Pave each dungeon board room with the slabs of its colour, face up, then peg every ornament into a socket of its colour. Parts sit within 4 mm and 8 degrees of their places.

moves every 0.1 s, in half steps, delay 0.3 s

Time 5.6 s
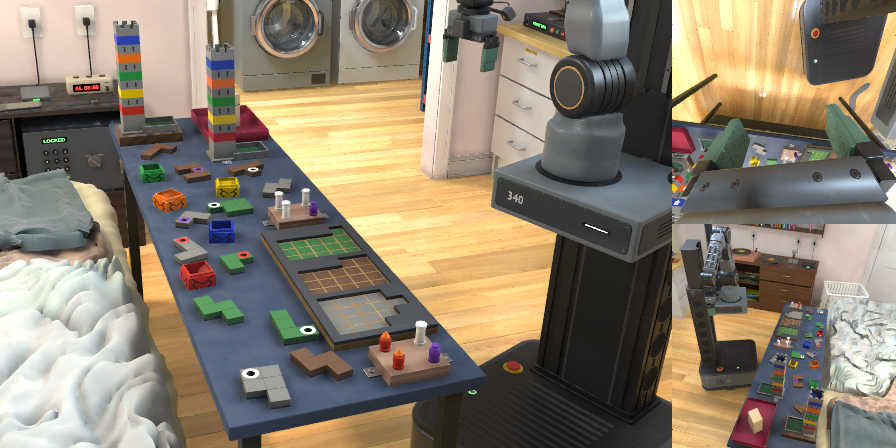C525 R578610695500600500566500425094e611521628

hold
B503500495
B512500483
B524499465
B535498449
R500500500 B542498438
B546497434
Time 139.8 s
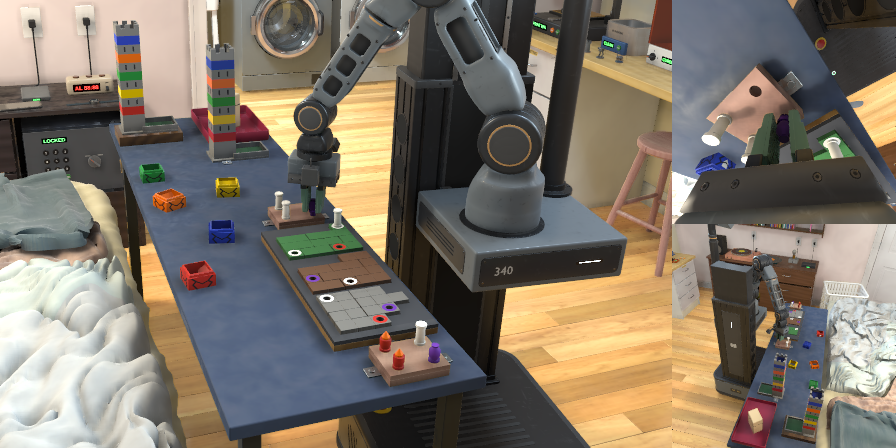C525 R495667629499600500598501482015e547551613

R501500422
R501500402
R502498386
R502500378
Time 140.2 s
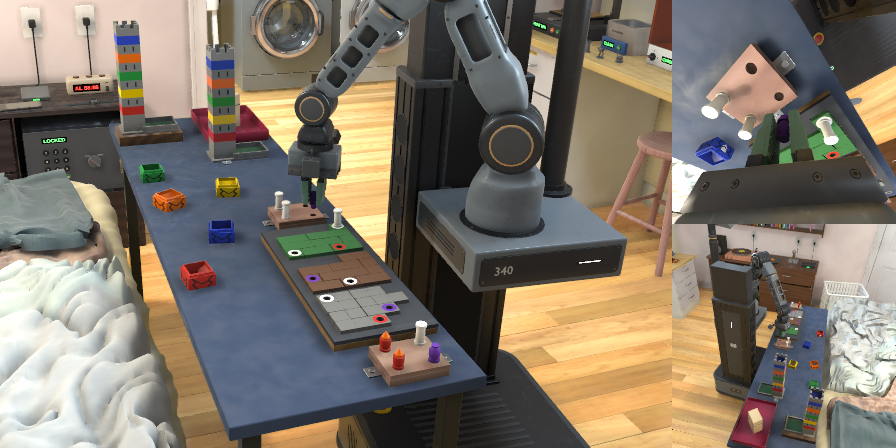C525 R496663620499600500598501482015e550549608

R502500376
R502502376
R502502376
R502504380
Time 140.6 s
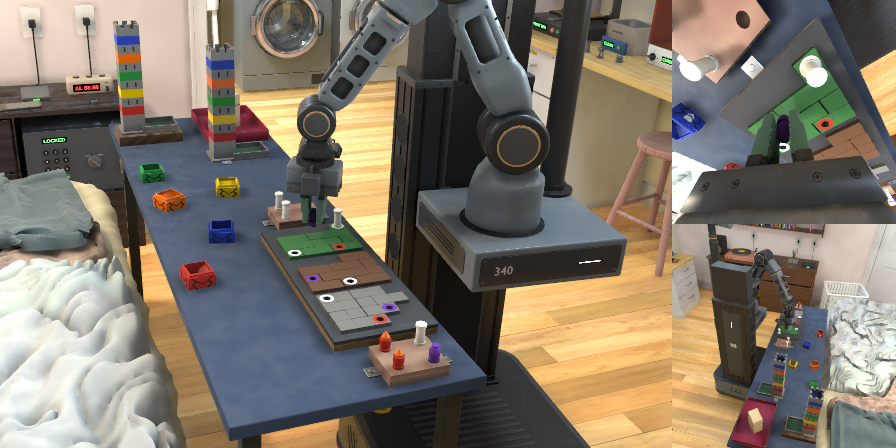C525 R496663596499600501598501482015e550548598

R501508398
R501512418
R500510444
R499506464
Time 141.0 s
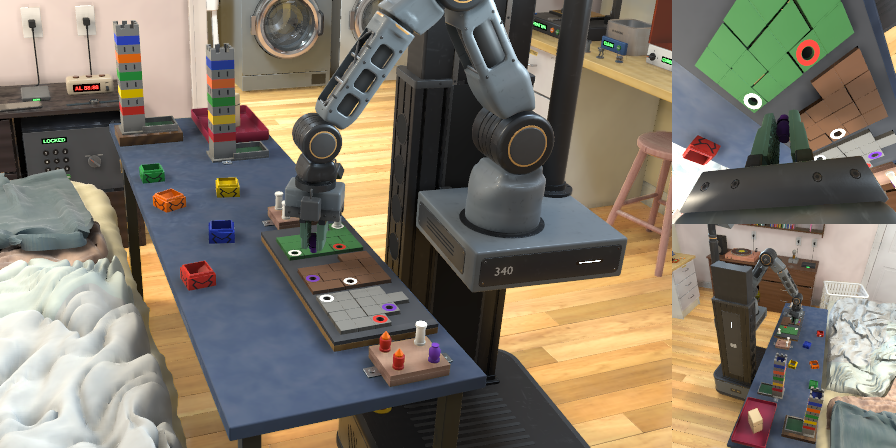C525 R496663571499600501598501482015e549550588

R499504484
hold
hold
hold
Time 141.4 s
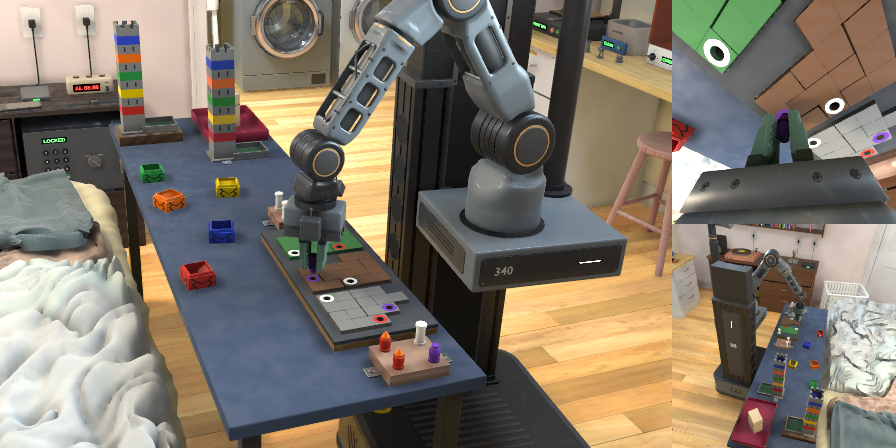C525 R496665560499600500598501482015e547552584

hold
R498502498
R498506498
R498510500
R500512500
R500512500
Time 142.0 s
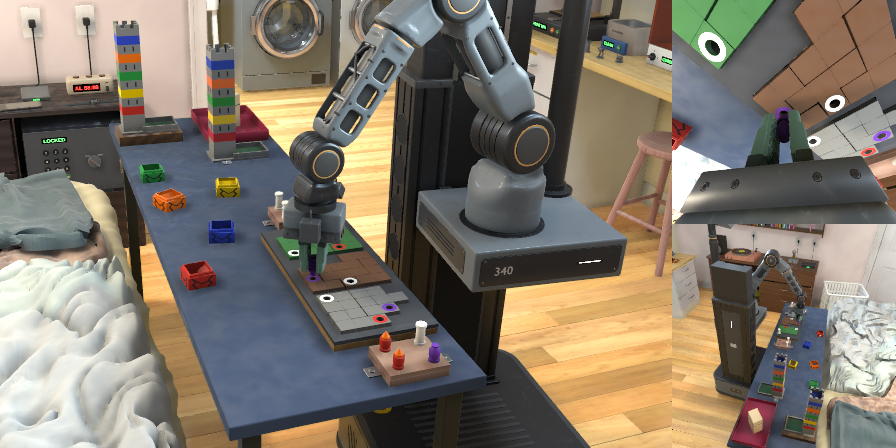C525 R496666559499600500598501482015e547553584

R500512500
R500520500
R500524500
R500524500
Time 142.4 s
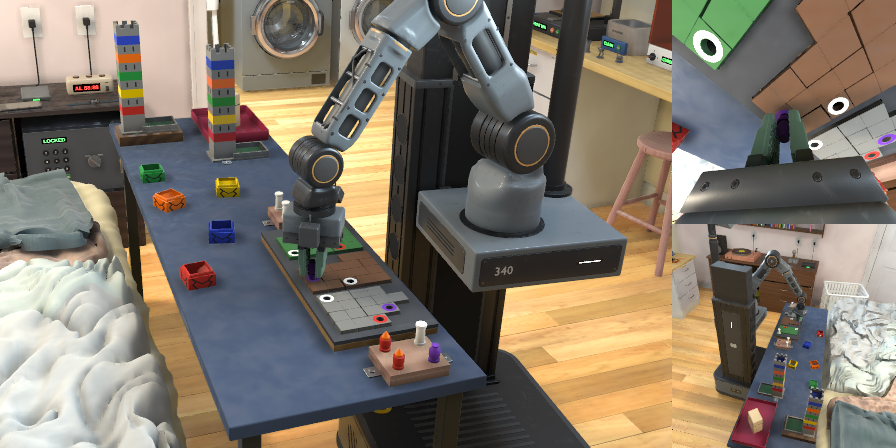C525 R496667559499600500598501482015e545554583

R500528500
R500530500
R500528500500500498500
R500518500
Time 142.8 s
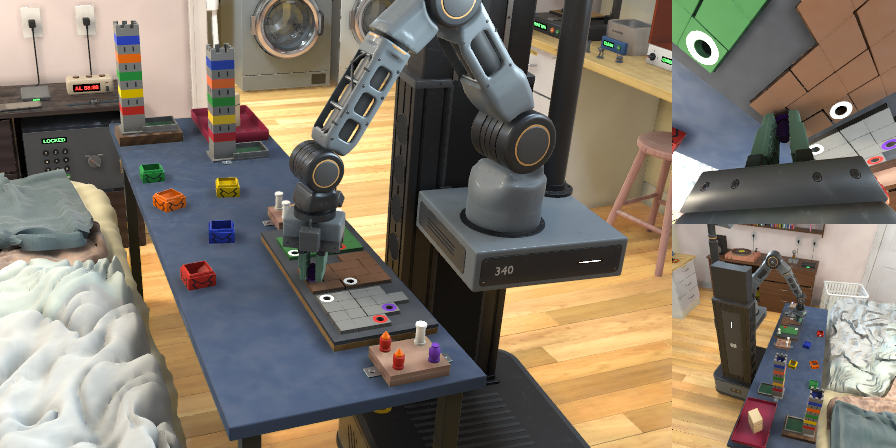C525 R496669560499600500598501482015e544554582

R500508500
R500506500
hold
hold
R500502500
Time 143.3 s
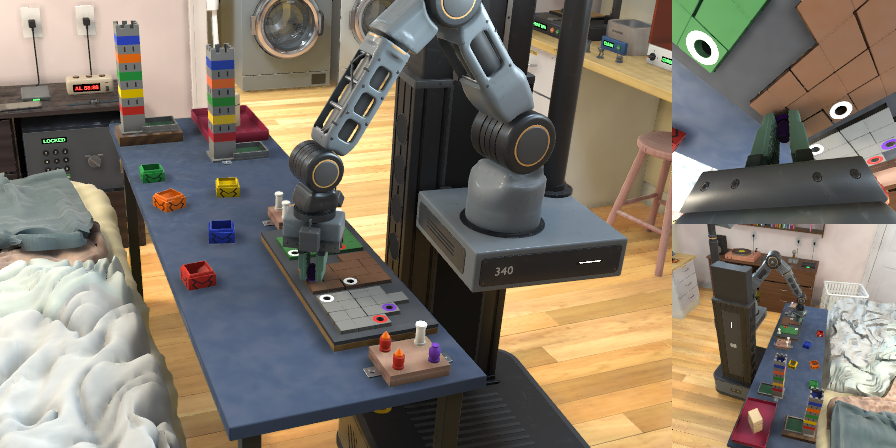C525 R496669560499600500598501482015e545554583

R500500500500500500515
R500498500
hold
hold
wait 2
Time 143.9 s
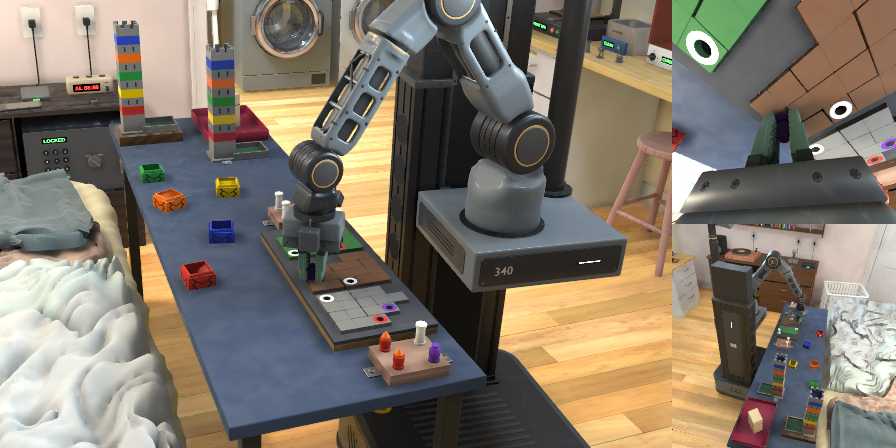C525 R496669560499600500598501482020e545554583

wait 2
R500486500
R500470500
R500456500
R502454496
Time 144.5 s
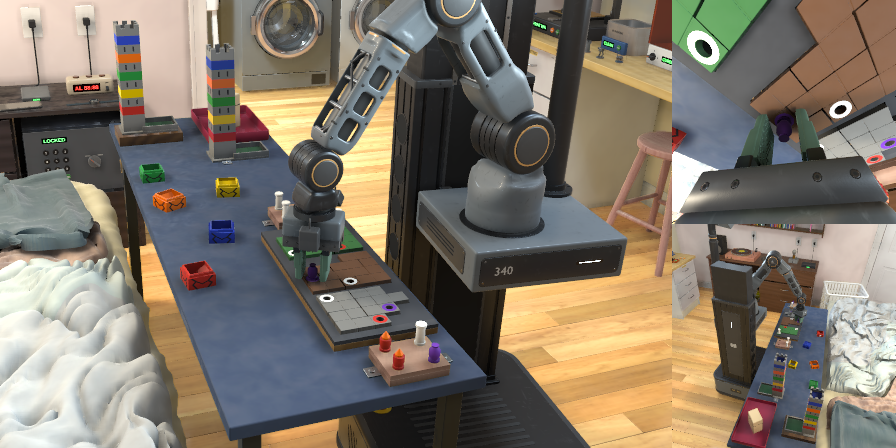C525 R496669560499600500598501482030e545554583

R507468484
R517488465500500498505
R530498441
R541500419
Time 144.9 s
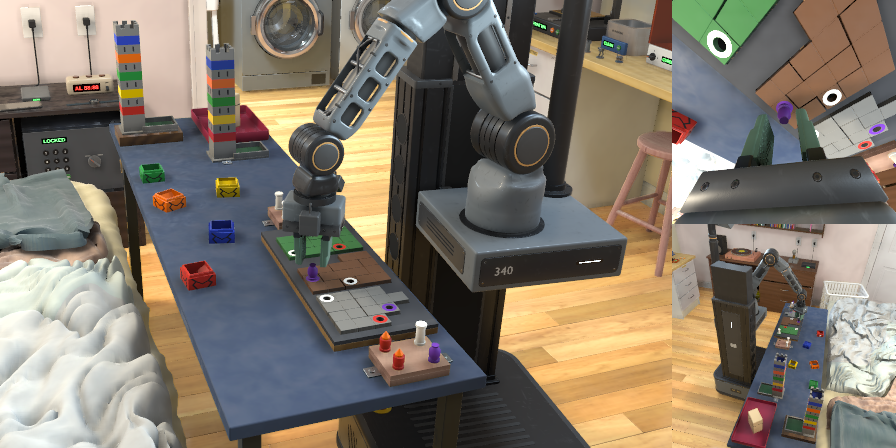C525 R496660559499600500598501482030e551550585

R553500400
R558502388
R560500382
R560500380
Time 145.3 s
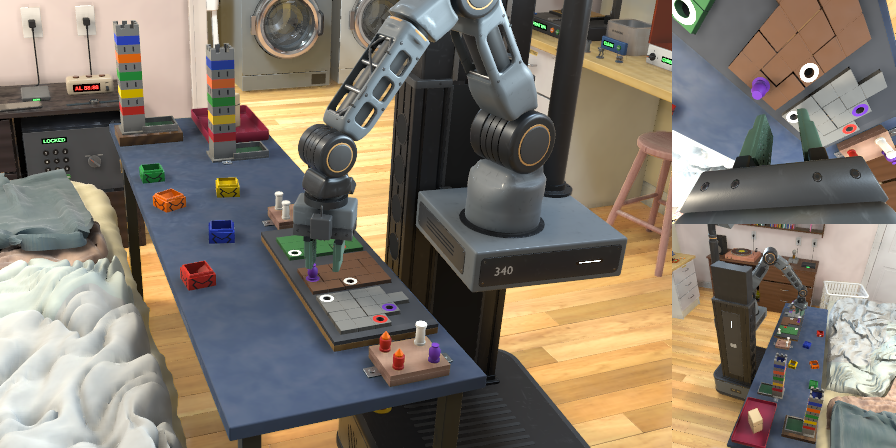C525 R503659545500600500598500482035e553551578

R562502382
R560504386
R553508400
R541512417
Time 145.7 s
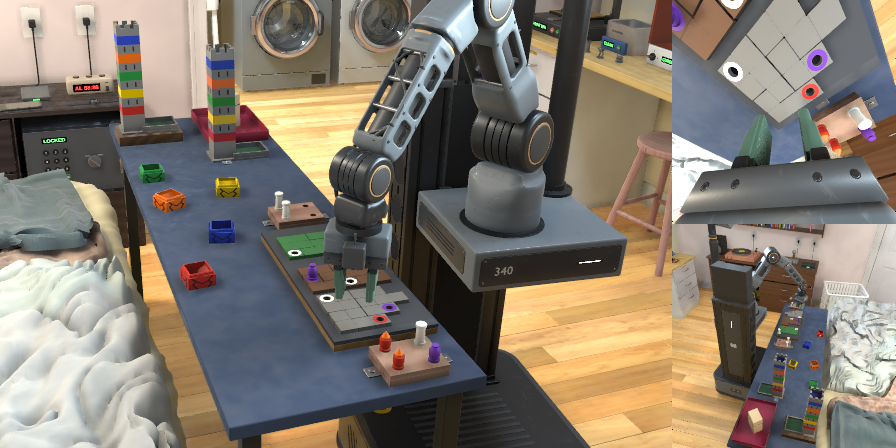C525 R516659520500600500598500482035e557554567

R528512441
R517508463
R507502484
hold
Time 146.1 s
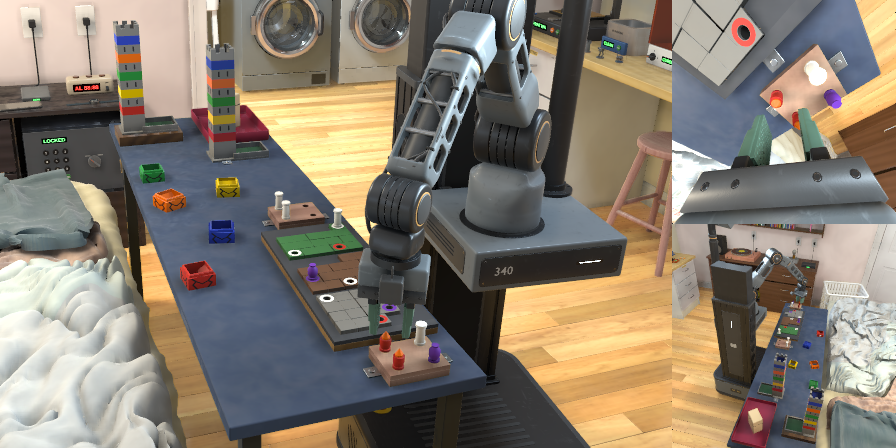C525 R526661500500600500598500482035e560560557

R500500500
hold
hold
R498512500
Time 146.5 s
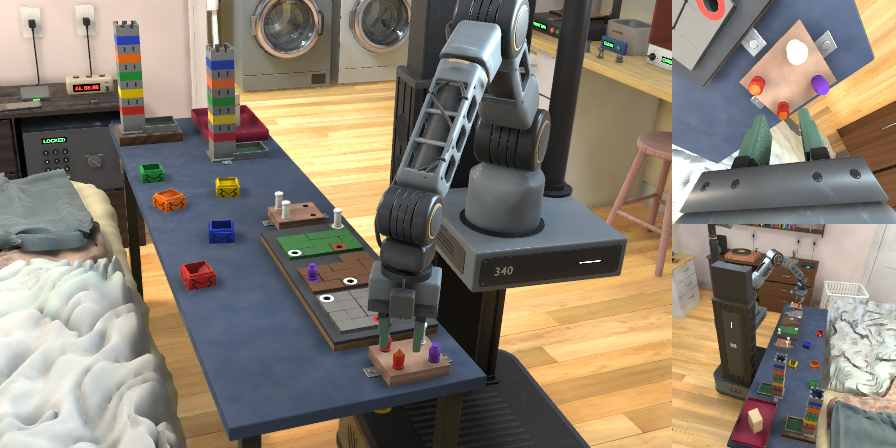C525 R528662497500600500598500482035e560561556

R498524498
R498532498
R500532500500500500465
R500530502
R500522500
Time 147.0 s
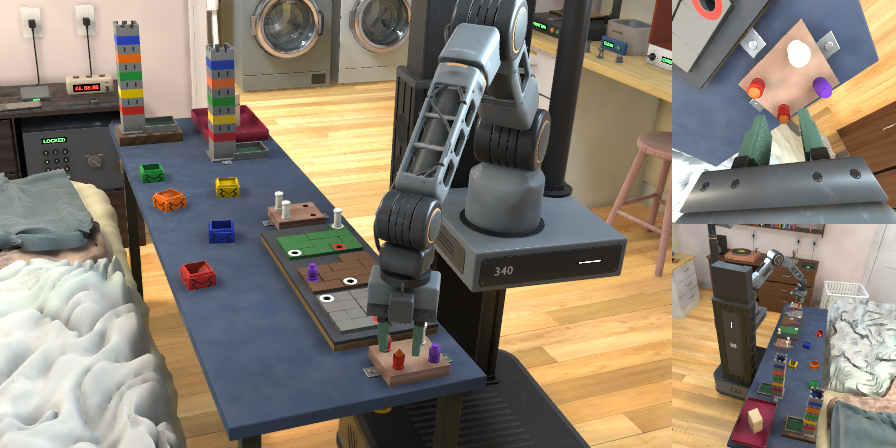C525 R527665496500600500598500482035e559563554

R500512500
hold
hold
hold
